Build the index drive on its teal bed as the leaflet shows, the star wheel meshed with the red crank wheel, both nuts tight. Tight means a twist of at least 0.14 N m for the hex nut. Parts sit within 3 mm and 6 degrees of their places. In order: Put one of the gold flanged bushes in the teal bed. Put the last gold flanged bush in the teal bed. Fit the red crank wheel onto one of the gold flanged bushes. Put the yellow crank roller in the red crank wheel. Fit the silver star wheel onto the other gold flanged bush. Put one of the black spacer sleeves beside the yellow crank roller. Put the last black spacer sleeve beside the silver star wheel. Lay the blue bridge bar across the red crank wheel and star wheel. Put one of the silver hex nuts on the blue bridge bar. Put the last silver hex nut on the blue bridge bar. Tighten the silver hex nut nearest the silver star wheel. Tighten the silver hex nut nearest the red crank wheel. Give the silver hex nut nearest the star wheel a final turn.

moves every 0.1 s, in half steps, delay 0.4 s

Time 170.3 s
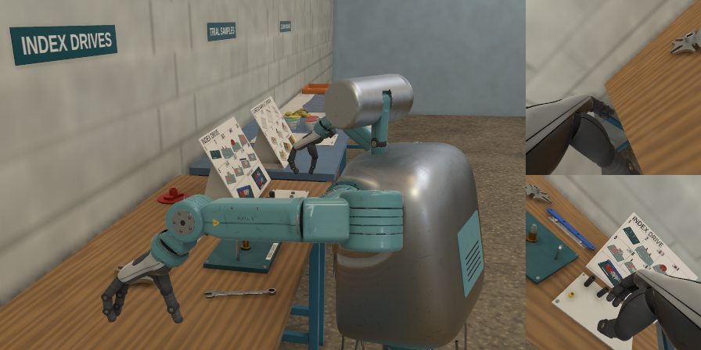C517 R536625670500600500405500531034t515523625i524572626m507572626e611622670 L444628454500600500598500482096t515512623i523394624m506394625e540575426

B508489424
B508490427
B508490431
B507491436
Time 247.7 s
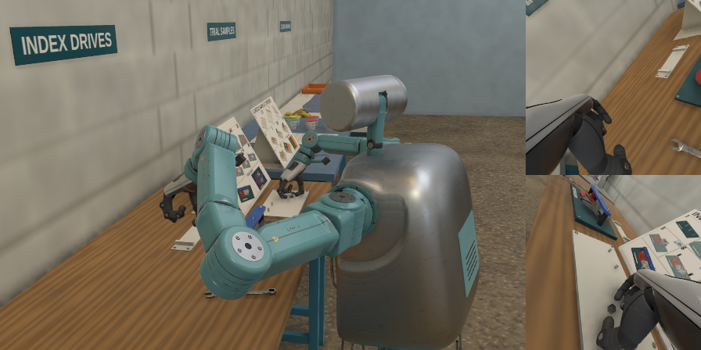C517 R522661696500600501413500450020t516523606i517571607m506543574e601611672 L456611511501600500588499453028t516483606i516424608m506457574e489596435

Rt500502500i500495500
Rt500503500i500495500
Rt501504500i501495500
Ri501495500
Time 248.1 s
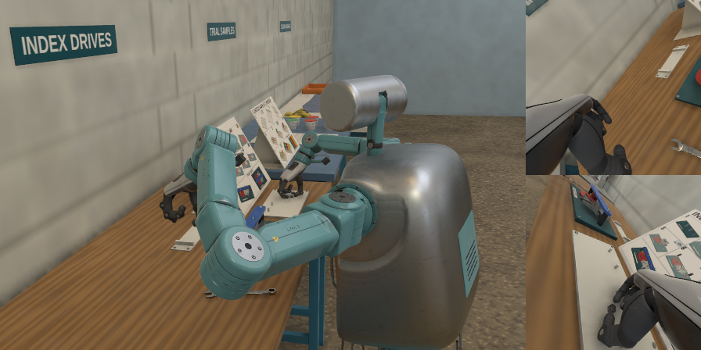C517 R522661696500600501413500450012t517527607i517565608m506543574e601611672 L456611511501600500588499453028t516483606i516424608m506457574e489596435

Rt500503500i500495500
Rt500503500i501495500
Rt500499499i500499499
Rt500502498i500498498m500500498
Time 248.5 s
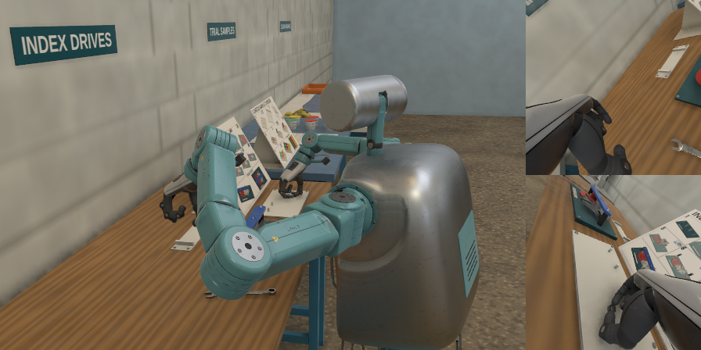C517 R522661696500600501413500450006t518531607i518559608m506543574e601611672 L456611511501600500588499453028t516483606i516424608m506457574e489596435

Rt500503498i500497498m500500497
Rm500500497
Rt501504499i501496499m500500497
Rt500503498i501495498m500500497
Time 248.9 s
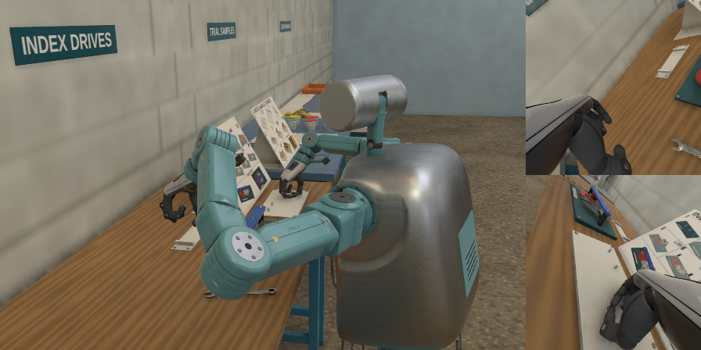C517 R522661696500600501413500450004t518532607i519557608m506543574e601611672 L456611511501600500588499453028t516483606i516424608m506457574e489596435

R500502500m500500497
Rm500500497
R500496500
R500484500m500500497
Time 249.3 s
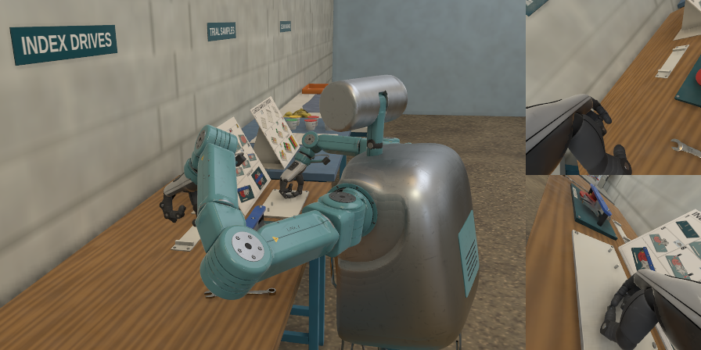C517 R522661696500600501413500450002t518533606i519557608m506544570e601611672 L456611511501600500588499453028t516483606i516424608m506457574e489596435

R500460500
R500432500m500500497
R495420485
R487424463498502499500
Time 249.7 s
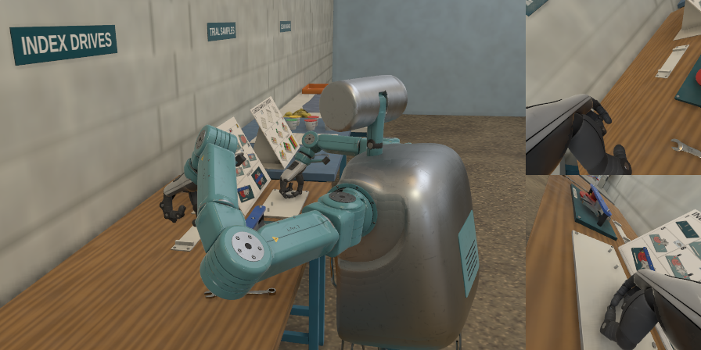C517 R522660696500600501413500450002t518533606i519557608m506544567e601611672 L456611511501600500588499453028t516483606i516424608m506457574e489596435

R477440432498504499500m500501499
R467462403500504500500e514486499
R460482383500506500500e509488500
R458494375498506499500 Le500498500
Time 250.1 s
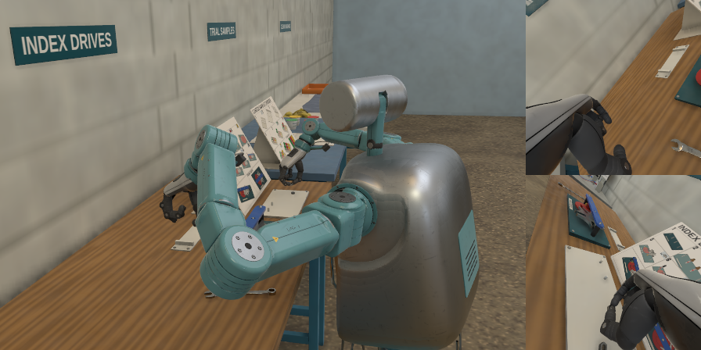C517 R521646693500600501413500450002t518533606i519557608m507544564e601607672 L456611511501600500588499453028t516483606i516424608m506457574e489596435

R458502375497506501500
R458502375499506502500
R459504373499506502500
R456502374497506501500
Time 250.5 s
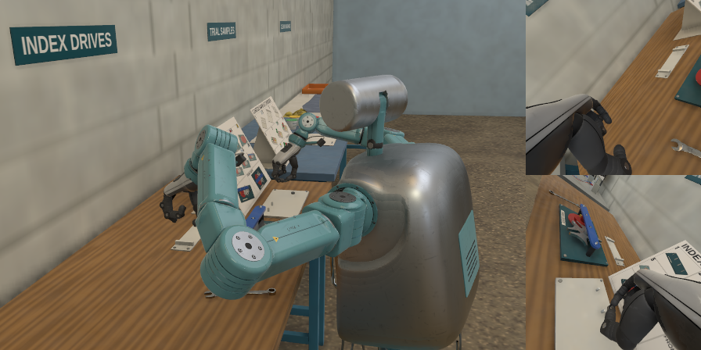C517 R515639672500600501411501454003t518533606i519557608m506545563e603604672 L456611511501600500588499453028t516483606i516424608m506457574e489596435

R457502377498506499500
R457500377500506500500
R458500375499506502500e410494484
R458502375499506502500e404492478
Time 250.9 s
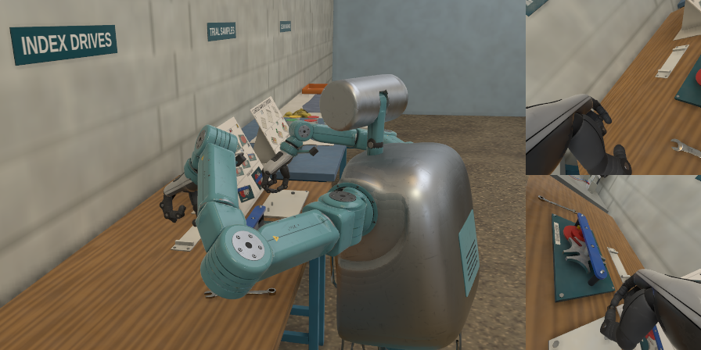C517 R506639644500600501409500458003t518533606i519557608m506545563e597604672 L456611511501600500588499453028t516483606i516424608m506457574e489596435

R458502375499506502500
R458502375498506499500
R460500376498506499500
R460500376499506502500
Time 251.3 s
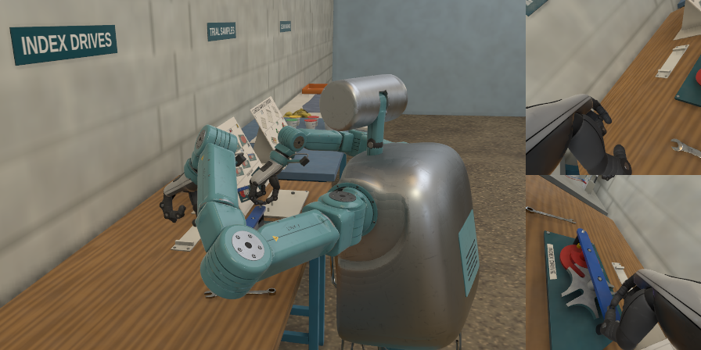C517 R497640617500600501408500462003t518533606i519557608m506545563e579604670 L456611511501600500588499453028t516483606i516424608m506457574e489596435

R458502380499506502500e403488420
R460502383500506500500
R467500403499506502500
R477502434
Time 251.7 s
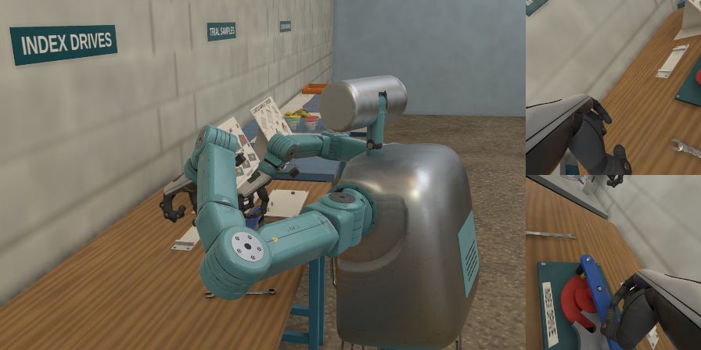C517 R488640590501600500406501466003t518533606i519557608m506545563e556603660 L456611511501600500588499453028t516483606i516424608m506457574e489596435

R487500465
R496500486
hold
hold
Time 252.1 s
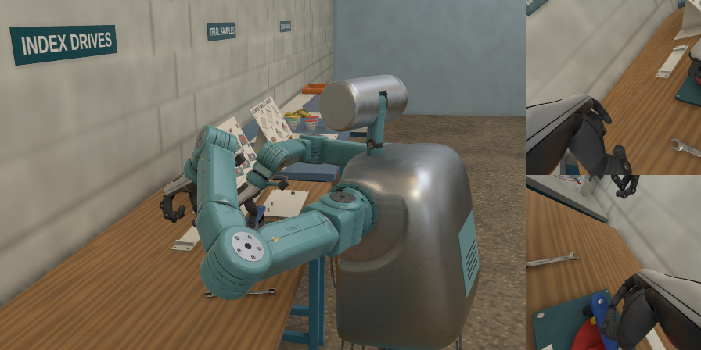C517 R481640567500600500405500470003t518533606i519557608m506545563e537601642 L456611510501600500588499453028t516483606i516424608m506457574e489596435

hold
hold
hold
hold
R500504500
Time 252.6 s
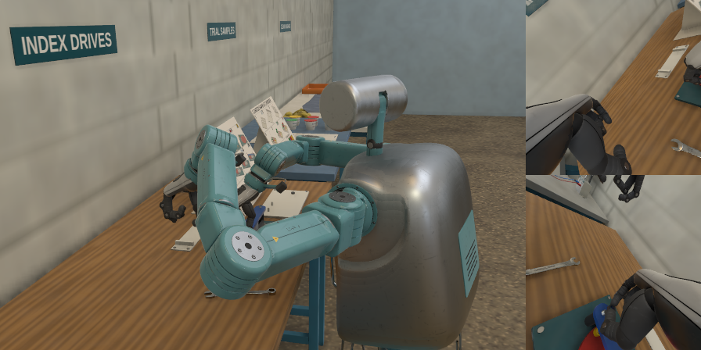C517 R480640564500600500405500470003t518533606i519557608m506545563e534601638 L456611511501600500588499453028t516483606i516424608m506457574e489596435

R500506500
R500510500
R500512500501500498500
R500512500
R500508500
R500504500
